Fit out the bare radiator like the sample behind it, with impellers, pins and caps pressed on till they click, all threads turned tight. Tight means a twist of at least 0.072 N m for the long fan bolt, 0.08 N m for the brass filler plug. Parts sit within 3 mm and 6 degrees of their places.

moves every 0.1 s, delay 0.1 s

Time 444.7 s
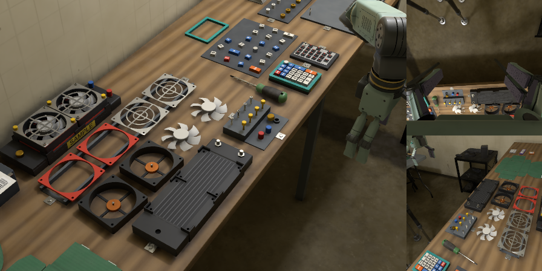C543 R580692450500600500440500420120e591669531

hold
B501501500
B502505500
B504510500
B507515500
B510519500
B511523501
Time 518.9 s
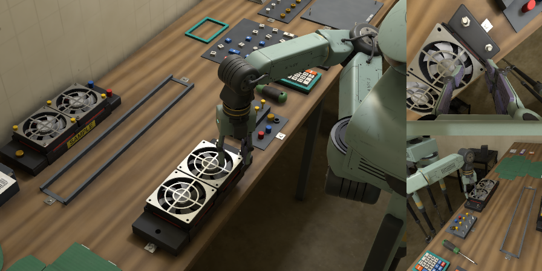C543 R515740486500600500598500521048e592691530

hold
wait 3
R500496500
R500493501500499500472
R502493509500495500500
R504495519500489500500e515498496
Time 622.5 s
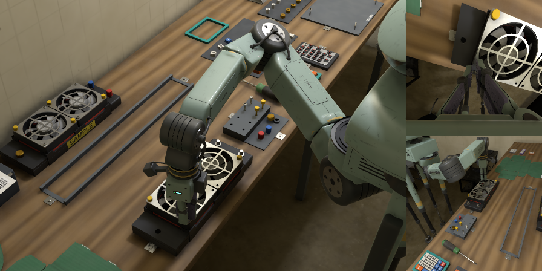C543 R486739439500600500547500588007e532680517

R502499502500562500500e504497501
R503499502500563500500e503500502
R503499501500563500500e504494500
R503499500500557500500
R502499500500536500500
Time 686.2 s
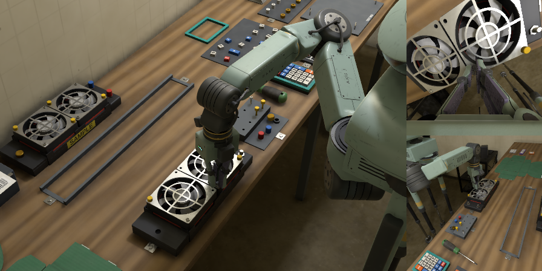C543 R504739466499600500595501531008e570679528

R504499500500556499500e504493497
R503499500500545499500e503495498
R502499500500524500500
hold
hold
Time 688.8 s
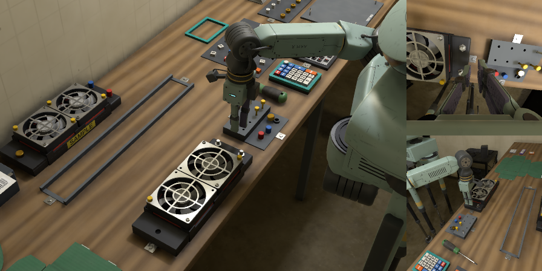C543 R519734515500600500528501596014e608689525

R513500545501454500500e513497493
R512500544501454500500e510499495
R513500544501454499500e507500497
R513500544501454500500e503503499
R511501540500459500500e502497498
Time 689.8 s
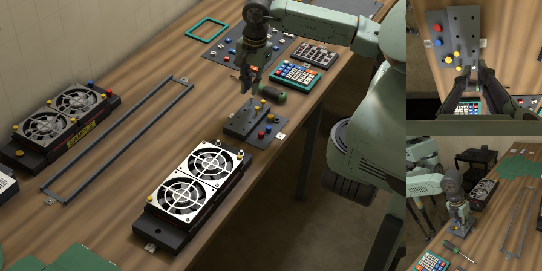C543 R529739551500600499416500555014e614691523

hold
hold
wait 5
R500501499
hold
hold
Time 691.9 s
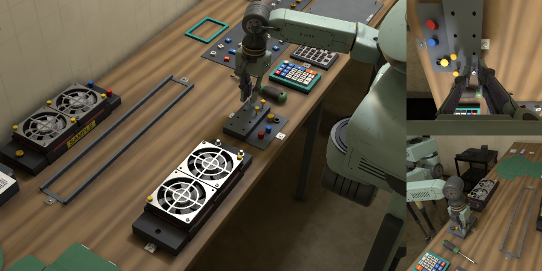C543 R529744550500600500416500554010e615693523

hold
hold
hold
hold
hold
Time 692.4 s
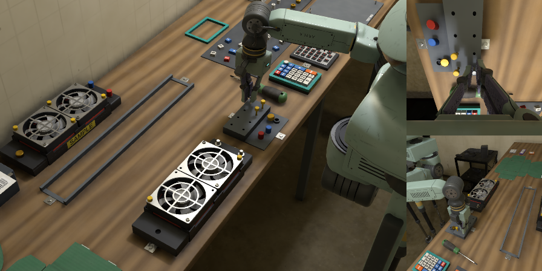C543 R529744550500600500416500554008e615693523

hold
hold
R500489500
R500476500
R500466499500499500500
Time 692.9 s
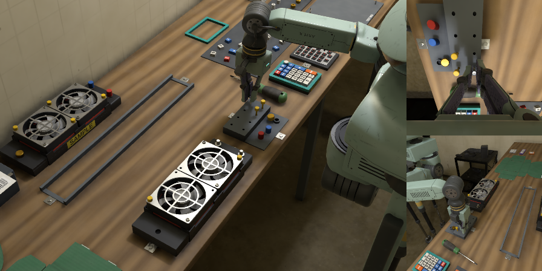C543 R529741550500600500416500554007e615691522

R497464495500496500500
R489469484500485500500
R481477470500473499500
R475488461500464499500e483486503
R471496457500459500500e481488504
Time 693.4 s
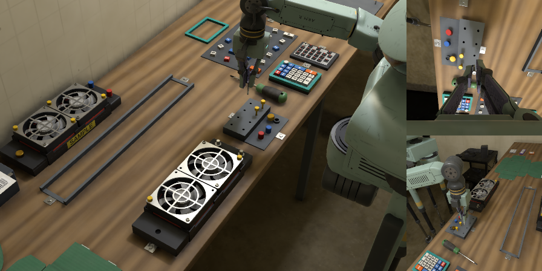C543 R524725541500600501404500529007e609684523

R471500456499458500500e478497508
R471501455499457500500e473504511
R471501456499458500500
R471501455499458500500
R471500455500458500500
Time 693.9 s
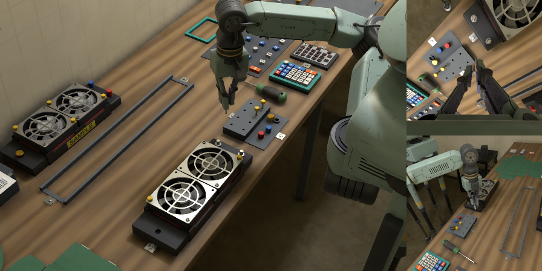C543 R509725518500600500411501454007e594684528

R470500454500457500500e462495505
R471500455499458500500e462489501
R471500454499457500500e458493501
R471501456499458501500e454502501
R471501456499459501500
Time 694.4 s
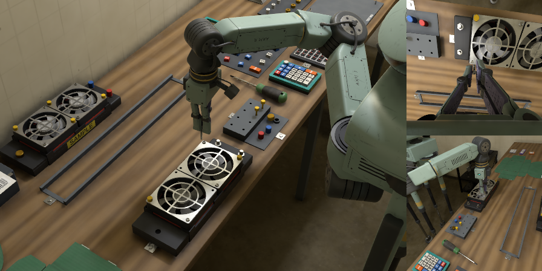C543 R493725494501600500470500405007e571682529

R475500462500464500500
R479500468500469500500
R485500476500477501500
R489500483499484501500
R495501492500492500500
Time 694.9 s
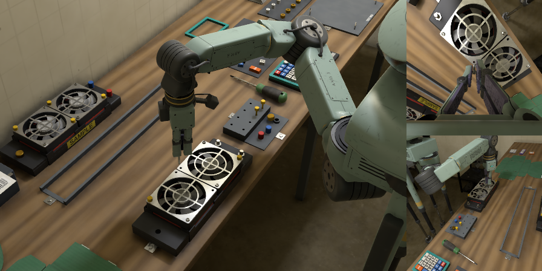C543 R482725477500600500526500403007e553685527

R498503498
hold
hold
hold
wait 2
R500504500
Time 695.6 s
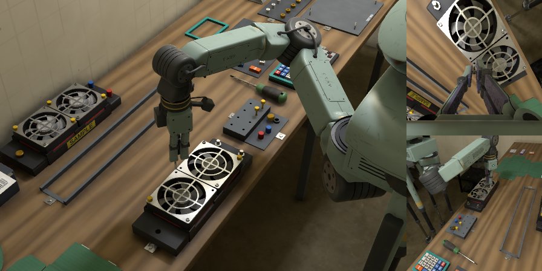C543 R481726475500600500530500405007e552685527

R500507500
R500507500
R500505500
R500504500
R500504500
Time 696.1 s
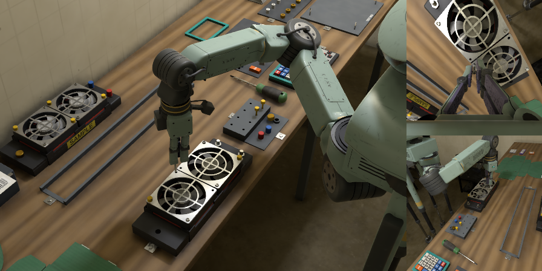C543 R481729475500600500530500405007e552686528

R500505500
R500505500
R500505500
R500505500499500500500
hold
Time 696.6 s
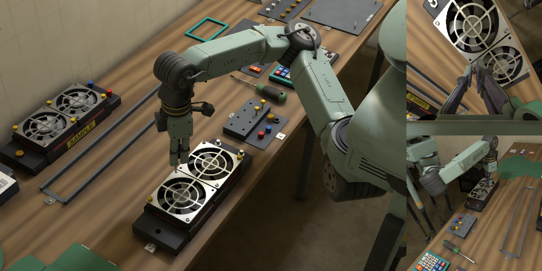C543 R481730475500600500530501405007e552687528

hold
R500501500
R500497500
R500493500
R500490500
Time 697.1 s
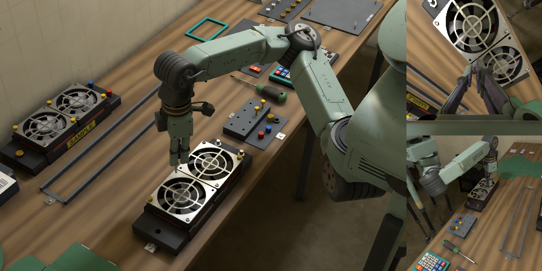C543 R481729475500600500530500405007e552687528

R500493500
R500496500
R500498500
hold
hold
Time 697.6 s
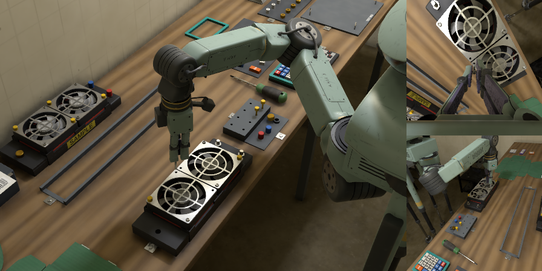C543 R481726475500600500530500405007e552686528

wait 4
R500504500
R500507500
R500507500
R500505500
R500504500
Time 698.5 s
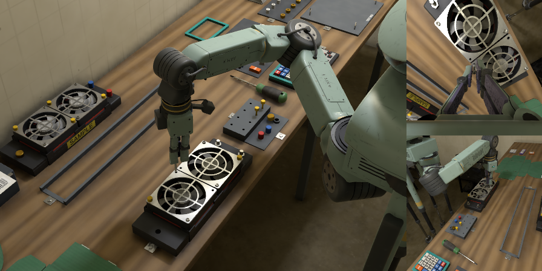C543 R481728475500600500530500405007e552687528

R500504500
R500504500
R500505500
hold
hold
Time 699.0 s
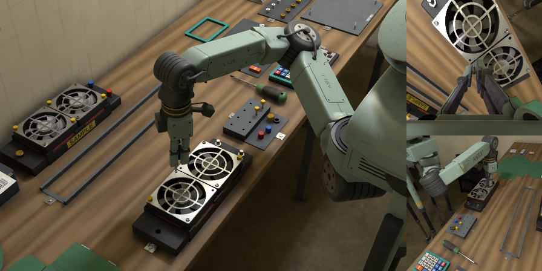C543 R481731475500600500530500405007e552688528

hold
R500505500500489500500
R500510501500481500500
R500512501500485500500
R500511500
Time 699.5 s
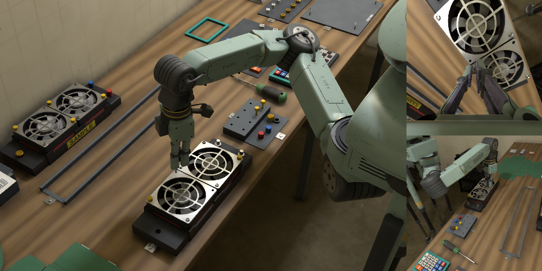C543 R481733475500600500543500410007e552691529

R500510500
R500509500
R500509500
R499510500500504499500
R500510499500525499500e503492499
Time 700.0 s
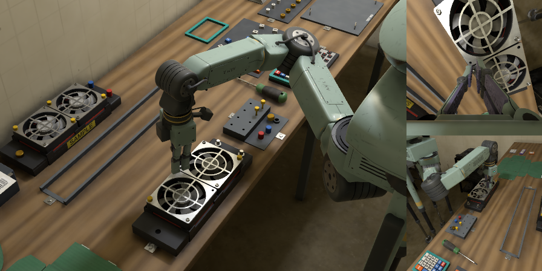C543 R481736475499600500547500412007e552693529

R500510498500547499500
R500510498500559499500
R499510498500562499500
R499510498500564499500
R499510498499562499500
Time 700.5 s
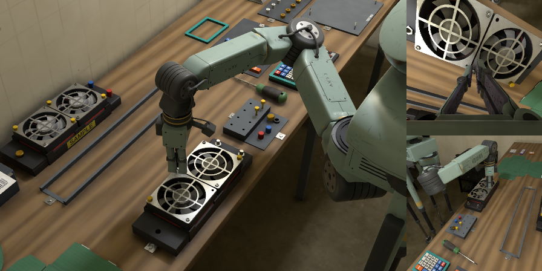C543 R481736474499600500472500404008e554685528

R498510498499563499500e499492497
R497510499499564499500e496500499
R497510499499563499500e495506501
R497510500499563500500e497504500
R496510500499563500500e497506501
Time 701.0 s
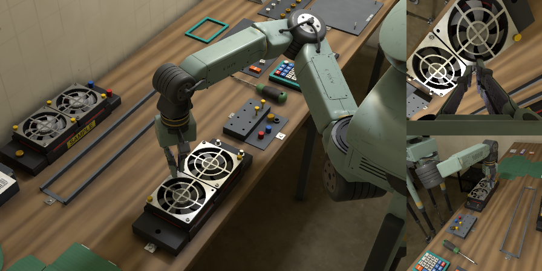C543 R480736473500600501400500493007e553679526

R496510501499563500500e498503500
R497510501499562500500e499505502
R497510502499564500500e500500500
R498510502499564500500e500505502
R499510502499563501500e503502501
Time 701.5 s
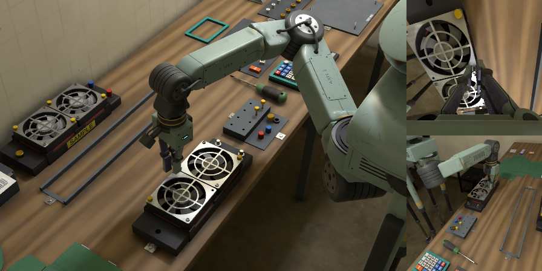C543 R478736474501600501451500587007e552679525

R499510502500563501500e502506503
R500510502500563501500e503502502
R500510502500562500500e501507503
R501510502499563500500e504503502
R502510502499564500500e503507503
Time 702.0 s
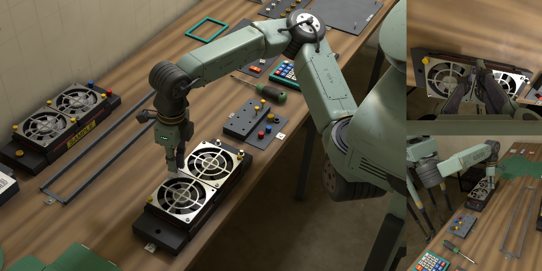C543 R478736476500600500557500582007e553679526

R503510502500562500500e506500502
R503510501500563500500e503503502
R503510500501563500500e503500501
R503510500500562500500e504491497
R502510499500558500500e506483494
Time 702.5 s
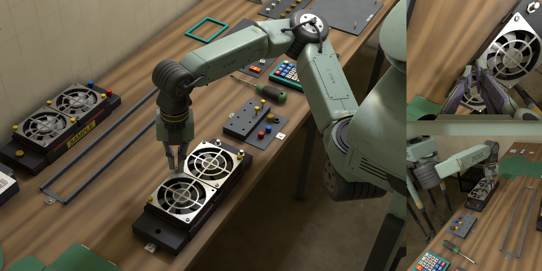C543 R480736476500600500599500485007e556677526

R501510499500538499500
hold
hold
hold
R498507501500476500500
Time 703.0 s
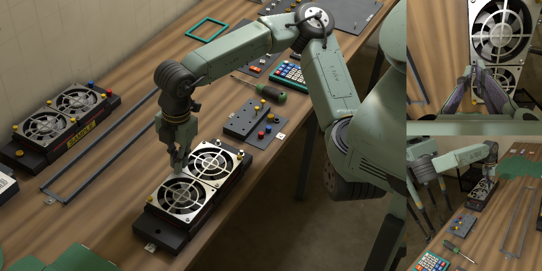C543 R481736476500600500583500444007e557673524

R497503501500452500500
R496501501500441500500
R497498500500440500500e490525507
R497497499500440500500
R497498498501440500500
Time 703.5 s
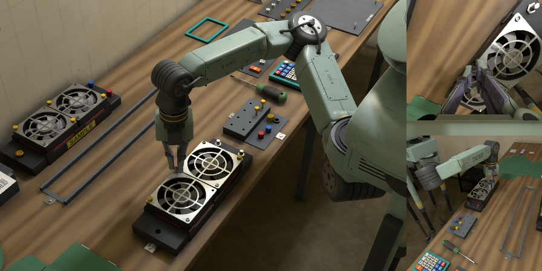C543 R479736476500600500596500528007e553684527

R498500498501439500500
R498500497500440500500e495507501
R499500497500439500500e496504500
R499500497500440500500e496505500
R500501497500439500500e498500499
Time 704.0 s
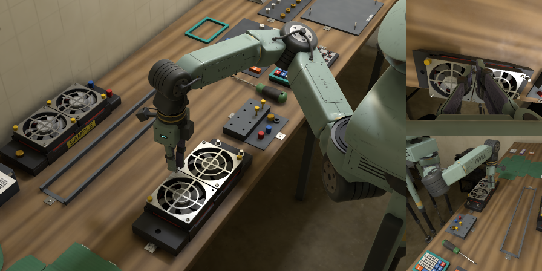C543 R478735475500600500518500598007e550689528

R501500497500440499500
R502500498500439500500e501497499
R502501498500440500500
R502500499500440500500e502497500
R502500499500440500500e501498500
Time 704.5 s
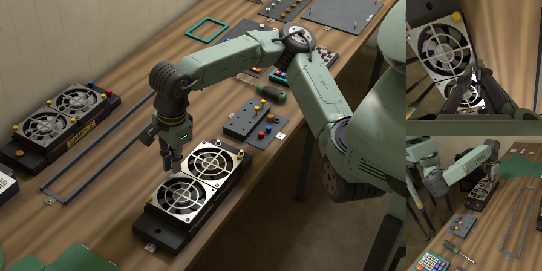C543 R479735474500600500421500561007e549689528

R503500500500440500500e503499501
R504500500500441500500e502499500
R503500501501439500500e502498500
R503500502501440500500e503497500
R503500502500439500500e503504502
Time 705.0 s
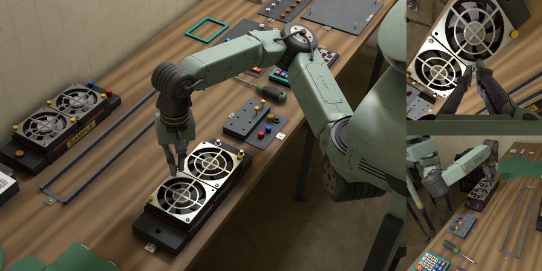C543 R480735473500600500405500469007e551689528

R502500503500439500500e502500500
R501501503501439500500e502501501
R501500503501439500500e503496500
R500500503500439500500e501503501
R500500503500442500500
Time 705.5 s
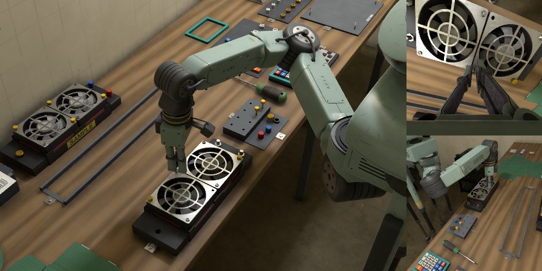C543 R481735475500600500496500400007e552689529

R499502502500463500500
hold
R500502500
R500503500500500500500
R500503500
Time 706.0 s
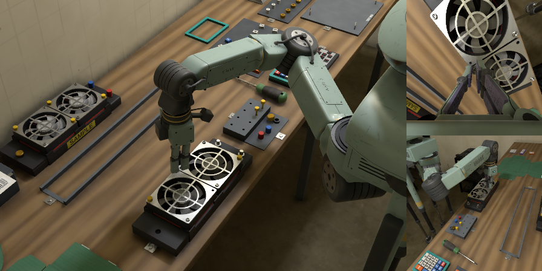C543 R481736476500600500538500408007e551693529

R500503500
R500504500
R500504500
hold
hold
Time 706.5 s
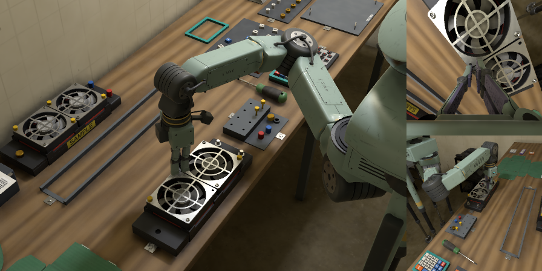C543 R481738476500600500538500408007e552694529

hold
R500501500500494500500
R500501500500488500500
R500502500500491500500
R500502500500501500500
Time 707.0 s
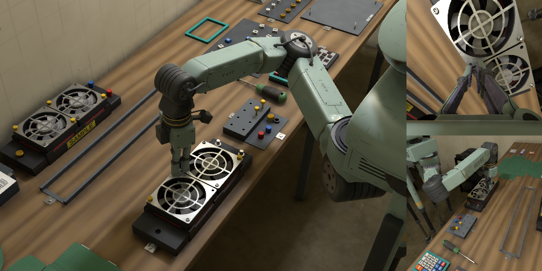C543 R481738476500600500548500412007e551695530

R500502499500524500500
R500501498500547500500
R500501497500559500500
R499501497500562500500
R498501497500562500500e504475494
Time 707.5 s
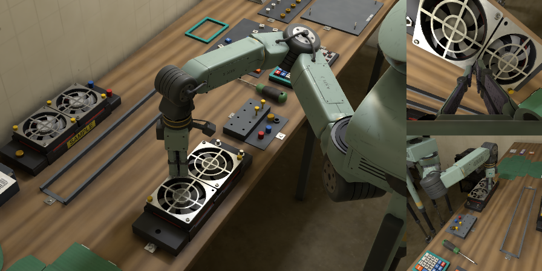C543 R481738474500600500472500404007e553688528

R498501498500561500500
R497501499500563500500
R497501499500563500500e499492497
R497501500500562500500e498498499
R496501501500562500500e497502500
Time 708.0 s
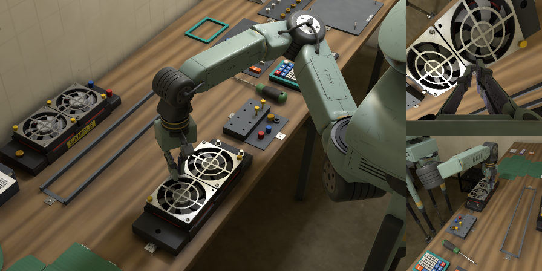C543 R480738473500600500404500472007e554680526

R497501502500562500500e499499499
R497501502500562500500e499503501
R498501503500562500500e500500500
R498501503500561500500e499503501
R499501504500561500500
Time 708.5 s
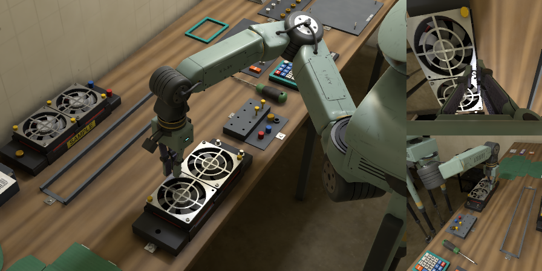C543 R478738474500600500441500581007e552680526

R500501504500562500500e501500500
R501501504500562499500e502499500
R501501504500562499500e501504502
R502501503500562500500e503499500
R503501503500561500500e502503501
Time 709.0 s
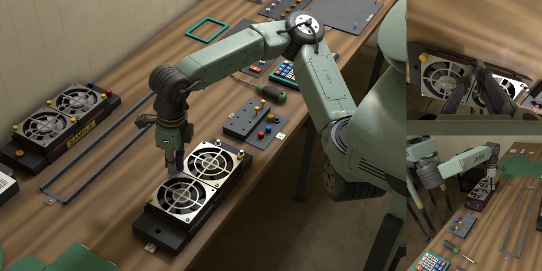C543 R478738476499600500547501588007e554680526

R503501502500561499500e502499500
R503501502500562499500e502503502
R504501501500562500500e503498500
R504501500500562500500e502503502
R503501499499560499500e502498500
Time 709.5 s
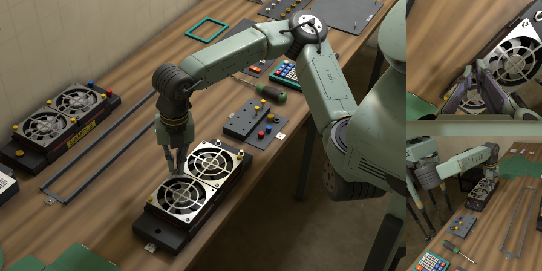C543 R480738477500600500600501497007e555680527

R503501499499557500500
R502501499500538500500
hold
hold
hold
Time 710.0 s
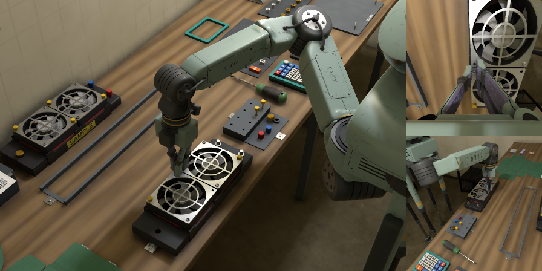C543 R481738476500600500583500445007e557676525

R500501500500500500510
R500500500500500500506
hold
hold
R499500500500486500500e497510503
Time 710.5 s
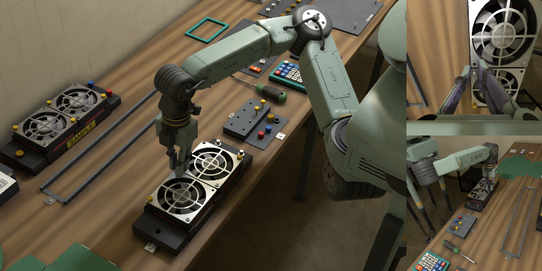C543 R481739476500600500583500445014e557676525

R498500500500462500500
R497500501500445500500
R497500501500439500500
R497500500500438500500e491523505
R497500499500437500500
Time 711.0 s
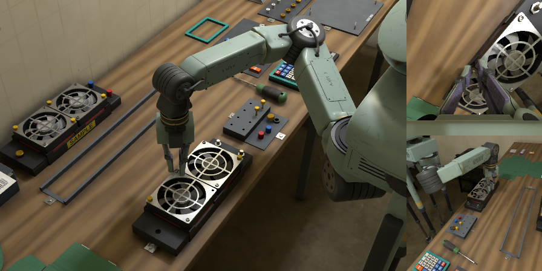C543 R479738477500600500595500532014e553686528

R497500498501439500500
R498500497501440500500e493508500
R498500497500439500500e496501499
R499500497500439500500
R500500497500439500500e498499499
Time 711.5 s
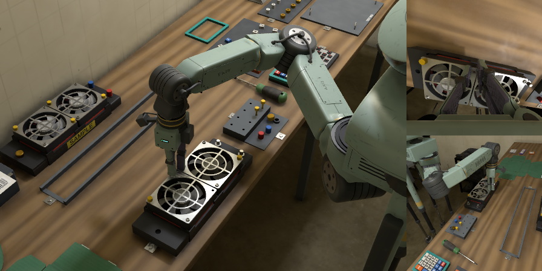C543 R478738475500600500514500599014e550692528

R501500497500438500500
R501500497500438500500e500499500
R501501497500439500500e500498500
R502500498500438500500
R503500498500439500500e503499501
